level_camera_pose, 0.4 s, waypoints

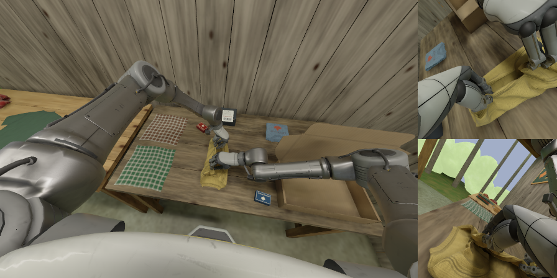R 30 668 333, -44 89 7, -88 -45 17, 0, tips 19 50 131, 24 63 136, 6 60 134, -12 56 132. L 41 678 485, -37 93 5, -92 -37 15, 0, tips 19 -51 132, 27 -62 136, 7 -59 134, -11 -55 132. Base. Head 9 52. Camera 733, 0 79 62, 100 0 0
R507667333456589507412455517000t500500500i500500500m500500500r500500500 L510670371463593505408463515000t500500500i500500500m500500500r500500500 B500500500 E500500

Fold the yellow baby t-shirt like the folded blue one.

R511672333451587506414451512000t503530483i497474489m500491496 L514673371459591506410459514000t504470482i494524489m499510495
